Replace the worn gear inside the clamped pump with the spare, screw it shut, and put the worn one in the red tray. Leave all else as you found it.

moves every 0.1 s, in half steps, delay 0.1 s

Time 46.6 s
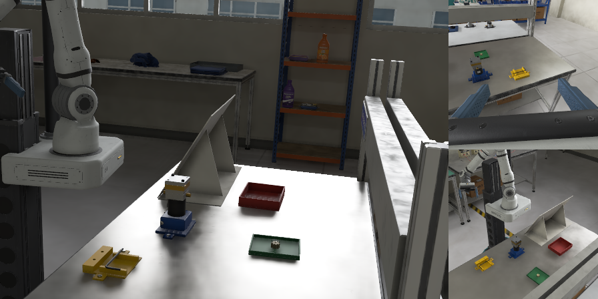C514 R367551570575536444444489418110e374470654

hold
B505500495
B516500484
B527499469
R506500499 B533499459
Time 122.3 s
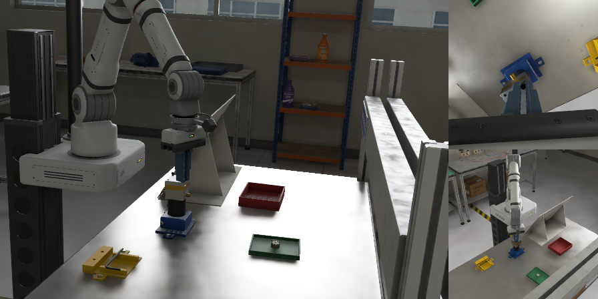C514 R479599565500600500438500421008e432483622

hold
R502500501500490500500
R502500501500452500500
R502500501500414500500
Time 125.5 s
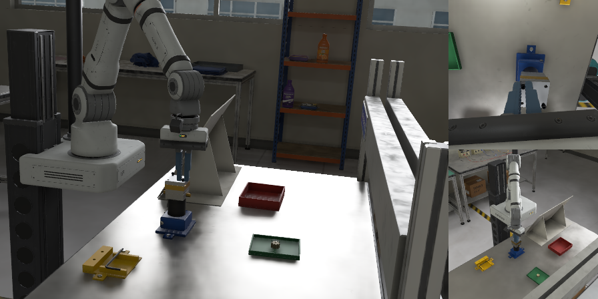C514 R480599565500600500400500496007e432483622

R500500500500444500500
hold
hold
R500500500500500500510
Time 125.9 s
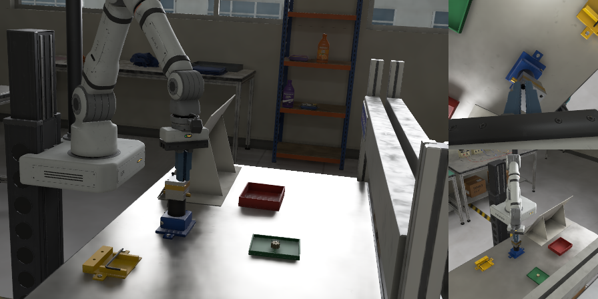C514 R479599565500600500411500453007e432483622

R500500500500500500507
hold
hold
hold
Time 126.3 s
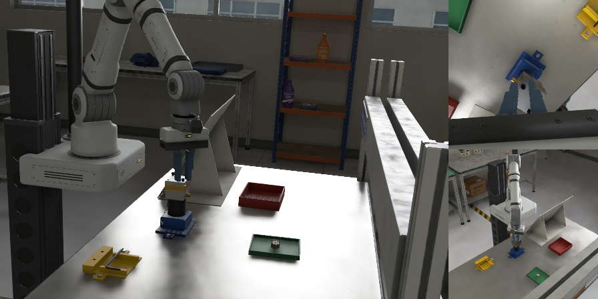C514 R480599565500600500411500453015e432483622

R500500500500528500500
R500500500500570500500
R500500500500594500500
R500500500500602500500
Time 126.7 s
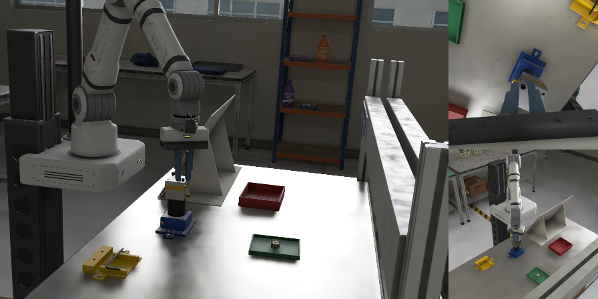C514 R480599565500600500403500477014e432483622

R500500500500604500500
R500500500500604500500
R500498500500602500500
R500498500500602500500
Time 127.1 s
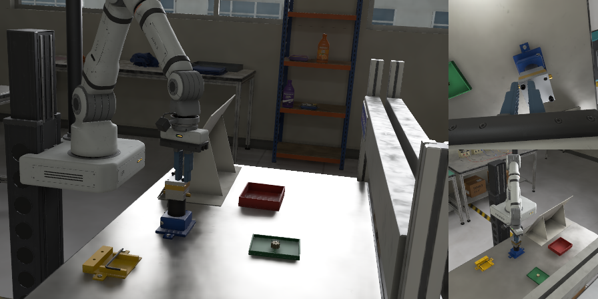C514 R480599565500600500414500552014e432483622

R500500500500604500500
R500500500500604500500
R500500500500602500500
R500500500501602498500
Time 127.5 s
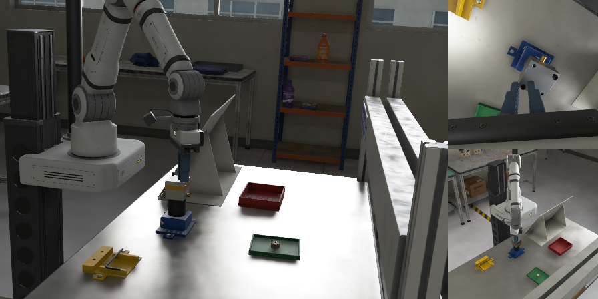C514 R480599565500600500475500597014e432483622

R500500500501604498500
R500500500500604500500
R500500500500602500500
R500500500500602500500
